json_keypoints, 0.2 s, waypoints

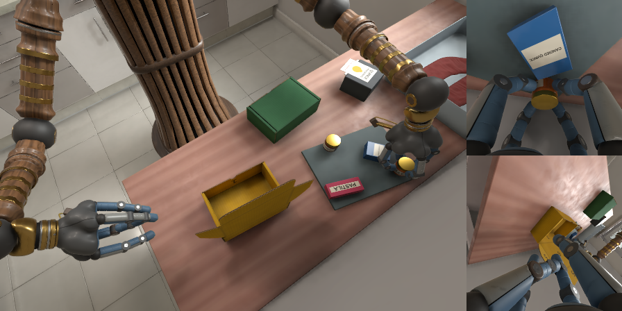R 719 -275 955, 9 74 -67, 8 67 74, 0, tips 0 27 160, 32 5 190, -1 35 190, -32 4 189. L 872 522 827, 31 12 -94, -88 41 -24, 47, tips 0 33 178, 33 0 177, 0 -33 178, -34 0 178. Base. Camera 960 -72 1575, -44 14 -89, 43 90 -8
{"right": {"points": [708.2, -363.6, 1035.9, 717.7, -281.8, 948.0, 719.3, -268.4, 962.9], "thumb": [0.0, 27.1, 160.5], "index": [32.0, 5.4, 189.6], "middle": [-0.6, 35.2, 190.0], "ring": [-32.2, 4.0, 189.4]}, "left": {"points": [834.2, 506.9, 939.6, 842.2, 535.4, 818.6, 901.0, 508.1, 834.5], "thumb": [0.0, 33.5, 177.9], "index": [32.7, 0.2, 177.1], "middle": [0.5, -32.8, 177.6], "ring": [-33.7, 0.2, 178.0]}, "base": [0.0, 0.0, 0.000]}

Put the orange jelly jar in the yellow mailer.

{"right": {"points": [708.1, -363.5, 1035.9, 717.6, -281.6, 948.1, 719.2, -268.3, 963.0], "thumb": [0.0, 28.3, 159.3], "index": [32.1, 5.3, 189.6], "middle": [-0.6, 32.8, 189.2], "ring": [-32.9, 3.7, 189.3]}, "left": {"points": [834.5, 507.7, 956.2, 849.1, 533.3, 837.0, 894.8, 511.9, 849.3], "thumb": [0.0, 29.1, 176.0], "index": [28.4, -0.1, 175.5], "middle": [-0.8, -27.7, 175.6], "ring": [-27.5, 1.0, 175.8]}}
